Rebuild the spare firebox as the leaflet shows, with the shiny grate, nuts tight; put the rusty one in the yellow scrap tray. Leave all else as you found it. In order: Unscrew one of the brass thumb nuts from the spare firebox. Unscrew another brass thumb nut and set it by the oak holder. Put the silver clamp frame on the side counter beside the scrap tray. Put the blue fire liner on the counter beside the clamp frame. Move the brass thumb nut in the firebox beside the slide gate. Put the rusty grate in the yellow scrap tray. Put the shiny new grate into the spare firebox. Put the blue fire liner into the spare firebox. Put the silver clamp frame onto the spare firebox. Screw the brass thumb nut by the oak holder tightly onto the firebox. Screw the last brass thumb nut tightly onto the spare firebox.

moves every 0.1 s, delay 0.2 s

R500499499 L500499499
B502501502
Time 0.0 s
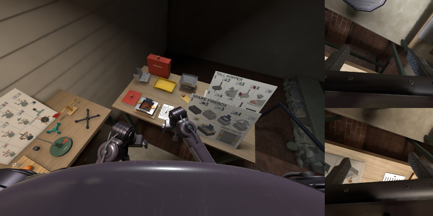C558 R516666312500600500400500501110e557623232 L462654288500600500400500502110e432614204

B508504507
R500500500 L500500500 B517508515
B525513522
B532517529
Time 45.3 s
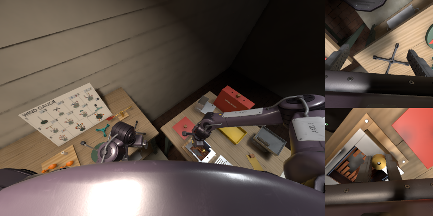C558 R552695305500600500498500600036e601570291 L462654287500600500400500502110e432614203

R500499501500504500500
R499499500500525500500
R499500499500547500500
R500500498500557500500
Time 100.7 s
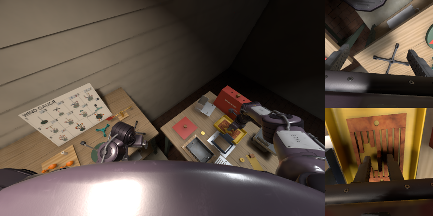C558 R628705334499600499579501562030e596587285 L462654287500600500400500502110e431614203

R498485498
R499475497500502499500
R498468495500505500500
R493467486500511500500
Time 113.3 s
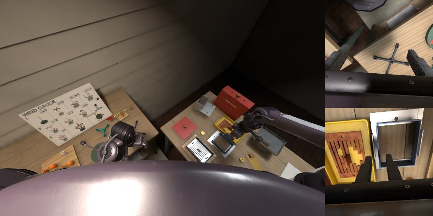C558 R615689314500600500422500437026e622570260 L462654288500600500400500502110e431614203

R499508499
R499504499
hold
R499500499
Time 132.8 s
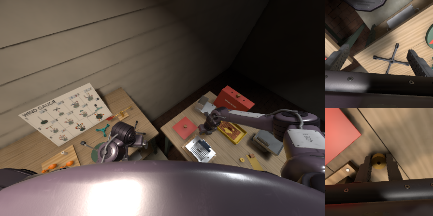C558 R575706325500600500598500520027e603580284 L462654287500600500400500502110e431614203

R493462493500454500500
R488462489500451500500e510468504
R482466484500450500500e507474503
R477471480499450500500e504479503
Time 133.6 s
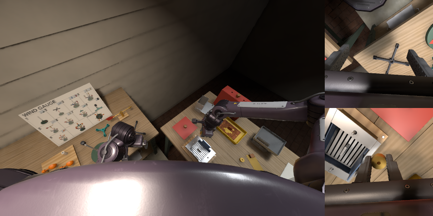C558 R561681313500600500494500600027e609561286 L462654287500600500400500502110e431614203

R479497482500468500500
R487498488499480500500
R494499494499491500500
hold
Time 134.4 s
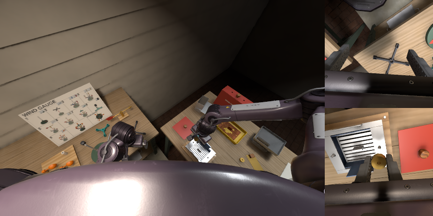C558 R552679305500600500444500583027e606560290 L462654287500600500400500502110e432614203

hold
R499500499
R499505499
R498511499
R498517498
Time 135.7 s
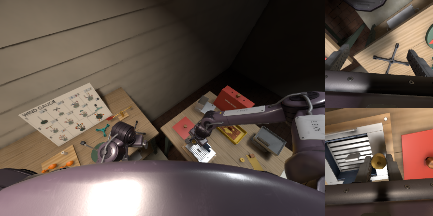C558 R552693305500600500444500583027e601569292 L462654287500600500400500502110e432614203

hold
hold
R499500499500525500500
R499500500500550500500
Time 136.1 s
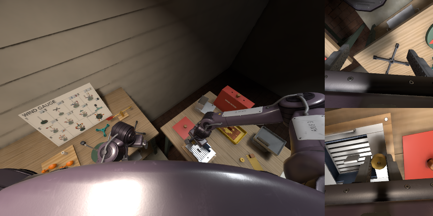C558 R552694305500600500444500583026e601569292 L462654287500600500400500502110e431614203

R499500500500558500500
R499500500500559500500
R500500500500560500500
R500500500500560500500
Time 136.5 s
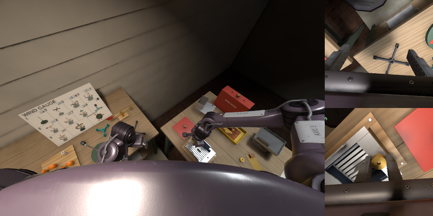C558 R552694305500600499511501599026e604574286 L462654288500600500400500502110e431614203

R500500500500559500500
R500500500500559500500e503509491
R500500499500559499500
R500500499500559499500
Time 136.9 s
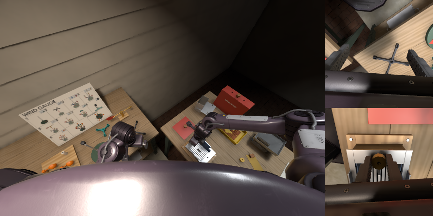C558 R552694305499600500585501553026e607579281 L462654288500600500400500502110e432614204

R500500499500559500500
R500500499500559500500
R500500499500559499500
R500500499500559499500
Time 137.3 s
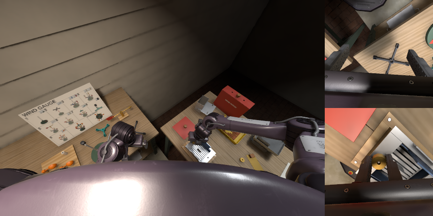C558 R552694305499600500594501467026e608583275 L462654288500600500400500502110e432614203

R500500499500559500500e499508492
R500500499500559500500
R500500499500559500500
R499500499500559500500
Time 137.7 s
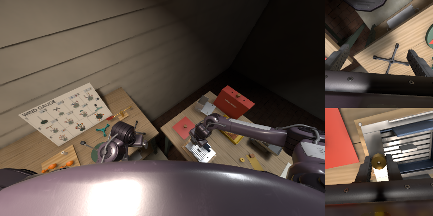C558 R552694305500600500533500405026e608587271 L462654288500600500400500502110e432614204

R499500499500559500500
R499500499500559500500
R499500499499559500500e497508493
R499500499500559500500
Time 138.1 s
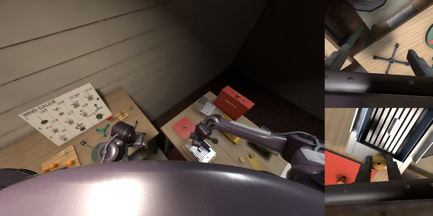C558 R552694305500600501446501416026e608592266 L462654288500600500400500502110e432614204

R499500499500559500500
R499500499500555500511
R499500499500534500500
R499500499500512500500
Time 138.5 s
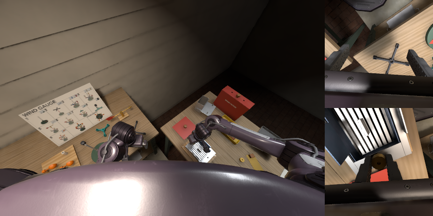C558 R552694305500600500401500489026e606596261 L462654288500600500400500502110e432614203

hold
R499499499500496500500
R499499500500475500500
R500498500500452500500
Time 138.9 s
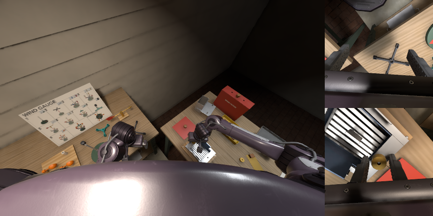C558 R552695305500600500400500508037e606597261 L462654288500600500400500502110e432614203

R500498500500443500500e504488514
R499499499500441500500
R500500499500441500500
R500499499500441500500
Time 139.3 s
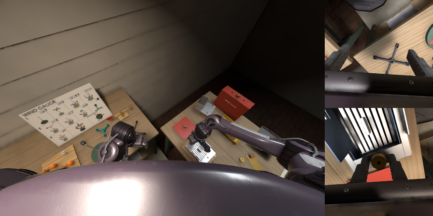C558 R552694305500600500418500442037e607592266 L462654288500600500400500502110e432614204

R499499499500441501500
R499499499500441500500
R499499499500441500500e500489513
R499499499500441500500
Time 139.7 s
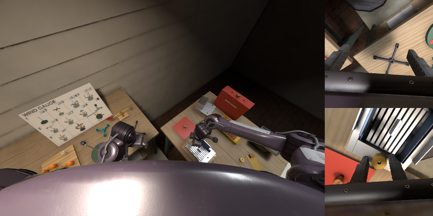C558 R552694305500600500495500400037e608589270 L462654288500600500400500502110e432614203

R499499499500441500500
R499499499500441501500
R499499499500441501500
R500500499501441500500e498489513
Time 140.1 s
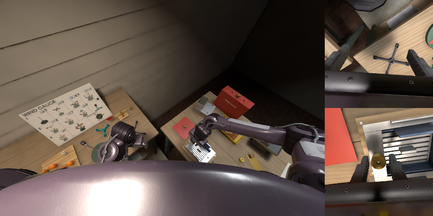C558 R552694305500600500575500434037e608584275 L462654288500600500400500502110e432614203

R499500499501441500500
R499499500500441500500
R500499499500441500500
R500499499500442500500
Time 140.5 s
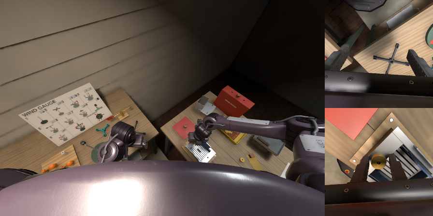C558 R552694305500600500598500517037e607580280 L462654288500600500400500502110e432614203

R499499499500441500500
R499499499500441500500
R500499499500441500500e492487515
R499499499500441500500
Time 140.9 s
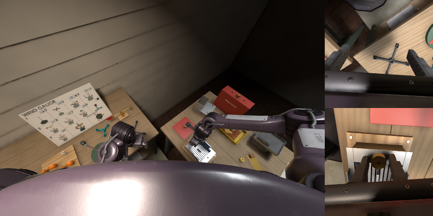C558 R552694305500600500548500588037e605575285 L462654288500600500400500502110e432614203

R499499500500441500500
R499500499500445500479
R500499499500466500500
R500499498500488500500
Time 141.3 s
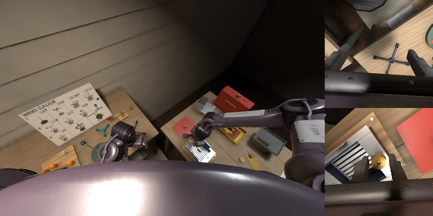C558 R552694305500600500462500592037e601570291 L462654287500600500400500502110e432614203

hold
hold
hold
R500500499500505500500
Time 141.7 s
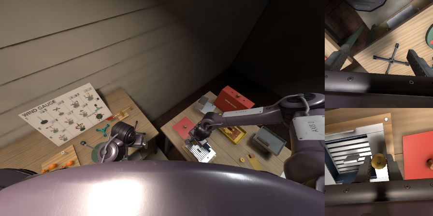C558 R552694305500600500444500583027e601569291 L462654287500600500400500502110e432614203

R500500499500525500500
R500500499500547500500
R500500499500557500500
R500500499500559500500
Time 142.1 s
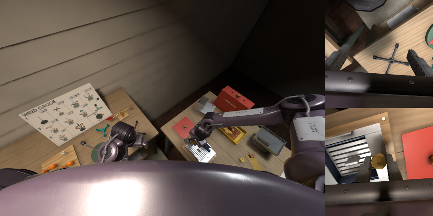C558 R552694305500600500467500594027e603572289 L462654287500600500400500502110e432614203

R500500499500559500500
R500500499500559500500e504510490
R500500499500559500500
R500500499500559500500
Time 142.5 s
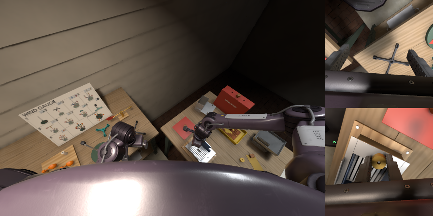C558 R552694305500600500553500585027e606577283 L462654287500600500400500502110e432614203

R500500499500559500500
R499500499500560500500
R499500499500560500500
R499500499500559500500
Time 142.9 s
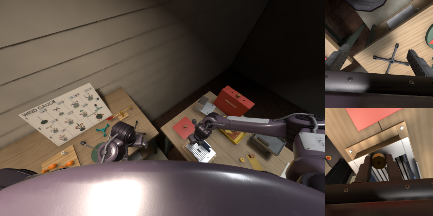C558 R552694305500600500599500511027e608581278 L462654287500600500400500502110e432614203

R499500499500559500500e500508492
R499500499500559500500
R499500499500559500500
R499500499500559500500
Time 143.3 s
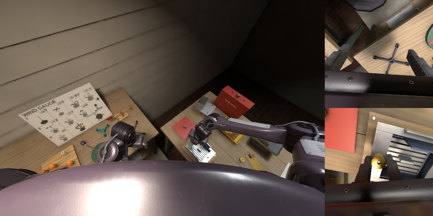C558 R552694305500600500570500429027e608586273 L462654288500600500400500502110e432614203

R499500499500559500500
R499500499500559500500
R499500499500559500500e498508493
R499500499500559500500
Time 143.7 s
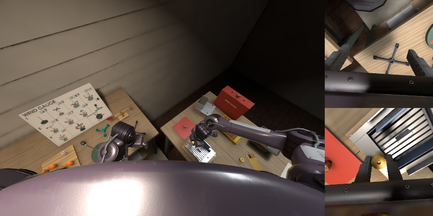C558 R552694305500600500488500401027e608590268 L462654288500600500400500502110e432614203

R499500499500559500500
R499500499500559500500
R499500499500559500500
R499500499500555500510
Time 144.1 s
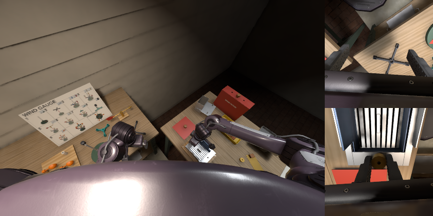C558 R552694305500600500415500448027e607594264 L462654288500600500400500502110e432614203

R499500499500534500500
R499500500500512500500
hold
hold
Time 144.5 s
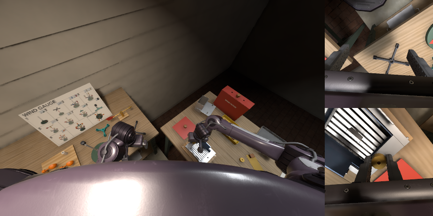C558 R552694305500600500400500509027e606597260 L462654288500600500400500502110e432614204

hold
R500499499
hold
hold
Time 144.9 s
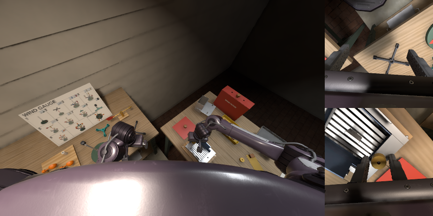C558 R552695305500600500400500509037e606597260 L462654288500600500400500502110e432614203

R499499499
hold
R499499499500496500500
R499499499500475500500e502494509
R500499500500453500500
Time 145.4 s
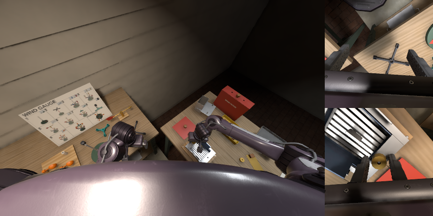C558 R552695305500600500400500508037e606597261 L462654288500600500400500502110e432614204

R500499500500443500500
R500500499500441500500
R499500499500441500500
R499499499500441500500
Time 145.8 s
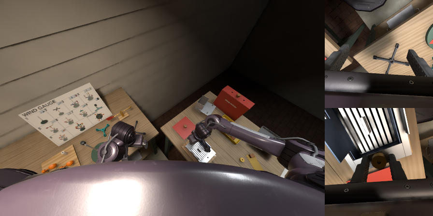C558 R552694305500600500418500442037e607593265 L462654288500600500400500502110e432614203

R499499499500441500500e501488513
R500499499500441500500
R500499499500441500500
R499499499500441500500
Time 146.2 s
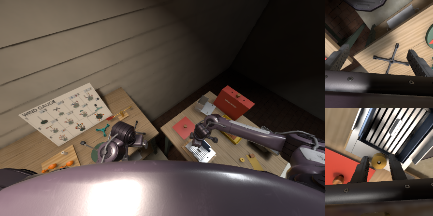C558 R552695305500600500494500400037e608588271 L462654288500600500400500502110e432614203

R499499499500441501500
R499499499500441501500
R499499499500441500500e498489513
R499499499501441500500
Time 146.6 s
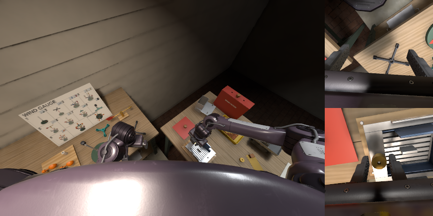C558 R552695305500600500575500434037e608585274 L462654288500600500400500502110e432614203

R499499499501441500500
R500500499500442500500
R500500499500441500500
R500499499500441500500e495488514
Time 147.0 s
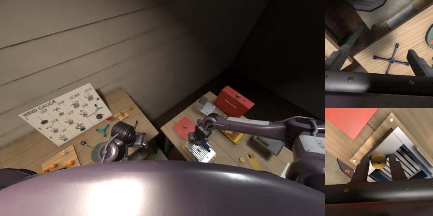C558 R552695305500600500599500517037e607580280 L462654288500600500400500502110e432614203

R499499499500441500500
R499499500500441500500
R499499499500441500500
R499499499500441501500
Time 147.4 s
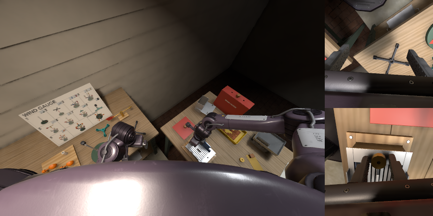C558 R552695305500600500548500588037e605575285 L462654287500600500400500502110e431614203

R500499499500441500500
R499499499500445500479
R499499499500466500500
R500499499500488500500
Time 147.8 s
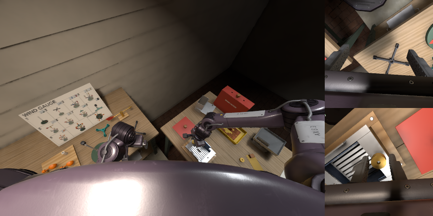C558 R552695305500600500462500592037e602570290 L462654287500600500400500502110e431614203

hold
hold
hold
R500500499500505500500
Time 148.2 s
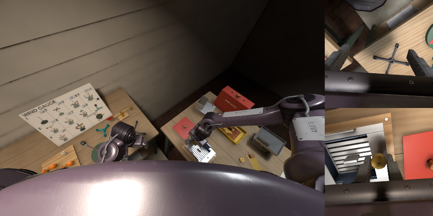C558 R552695305500600500444500583027e601570291 L462654287500600500400500502110e432614203

R499500499500525500500
R499500499500547500500e505509492
R499500499500557500500
R499500499500559500500
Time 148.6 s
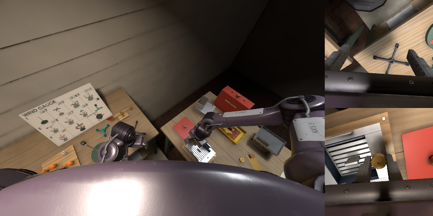C558 R552695305500600500467500594027e603572289 L462654287500600500400500502110e432614203

R499500499500560500500
R499500499500559500500
R499500499500559500500
R499500499500559500500
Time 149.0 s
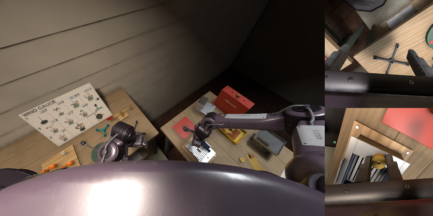C558 R552694305500600500553500584027e606577283 L462654287500600500400500502110e432614203

R499500499500559500500
R499500499500559500500e501509492
R499500499499559500500
R499500499499559500500
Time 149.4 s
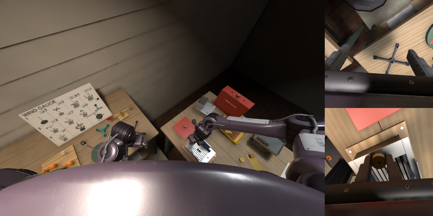C558 R552694305500600501599500511027e607581278 L462654287500600500400500502110e431614203

R499500499500559500500
R499500499500559500500
R499500499500559500500
R499500499500559499500e499509492
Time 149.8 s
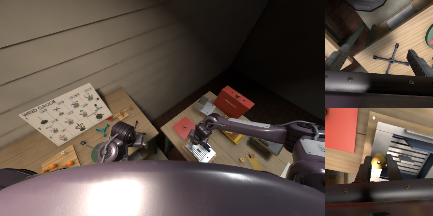C558 R552694305500600500570500429027e608586273 L462654288500600500400500502110e432614203

R499500499500559500500
R499500499500559500500
R499500499500559500500
R499500499500559500500
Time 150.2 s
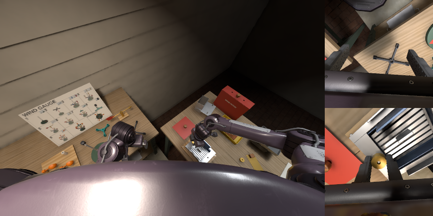C558 R552694305500600501488501401027e608590268 L462654288500600500400500502110e432614203

R499500499500559500500e497508493
R499500499500559500500
R499500499500559500500
R499500499500555500510
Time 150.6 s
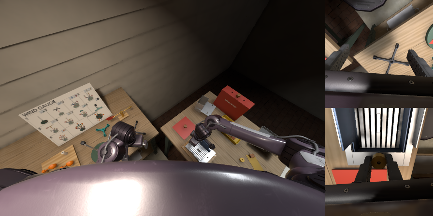C558 R552694305500600500415500447027e607594264 L462654288500600500400500502110e432614203

R499500499500534500500
R499500499500512500500
hold
R500499500500496500500
